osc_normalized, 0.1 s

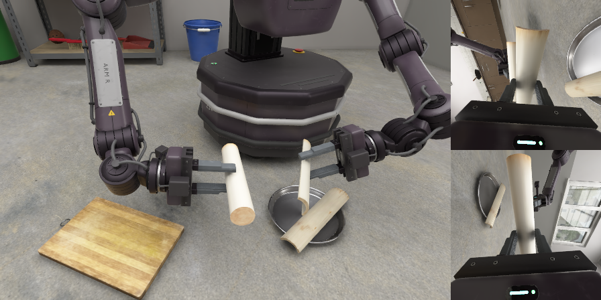R 373 -379 179, 43 90 -7, -11 13 99, 37. L 410 -203 175, -36 -88 -31, 34 18 -92, 40. Camera 710 -579 524, -71 40 -58, 48 88 2

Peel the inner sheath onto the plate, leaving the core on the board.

[-0.030, -0.070, -0.029, -0.107, 0.027, 0.032, 0.49, -0.016, 0.017, -0.037, 0.059, -0.094, -0.035, 0.38]
